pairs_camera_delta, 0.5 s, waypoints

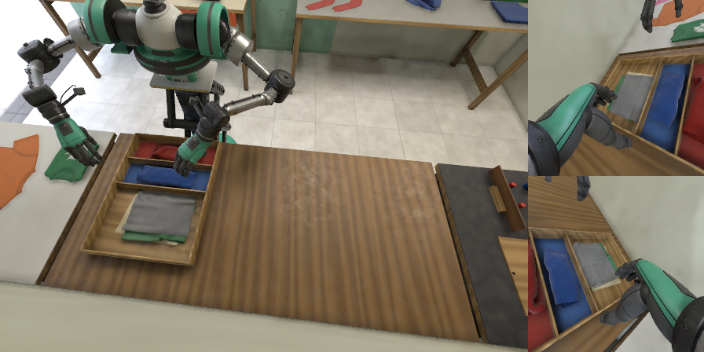R -613 -91 861, 10 49 87, 54 70 -46, 85, tips 15 -3 124, 21 97 126, 4 97 125, -13 98 121, -27 94 107. L -255 -54 835, -14 43 89, 76 -54 38, 85, tips 15 4 124, 21 -97 125, 4 -97 126, -13 -98 122, -27 -96 106. Base. Camera 962, 1 -48 -88

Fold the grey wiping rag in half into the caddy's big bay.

R: position x=-20 y=-44 z=-7 rotation rx=+1.9 ry=-2.7 rz=-3.6 thumb thumb_x=+0 thumb_y=+0 thumb_z=+0 index index_x=+0 index_y=+0 index_z=+0 middle middle_x=+0 middle_y=+0 middle_z=+0 ring ring_x=+0 ring_y=-1 ring_z=+0 little little_x=-1 little_y=+3 little_z=-2 | L: position x=+21 y=-41 z=-9 rotation rx=-0.7 ry=+3.0 rz=+0.5 grip=-1 thumb thumb_x=+0 thumb_y=+0 thumb_z=+0 index index_x=+0 index_y=+0 index_z=+0 middle middle_x=+0 middle_y=+0 middle_z=+0 ring ring_x=+0 ring_y=+0 ring_z=+0 little little_x=+0 little_y=+0 little_z=+0 | base forward=+0 left=+0 turn_left=+0.0
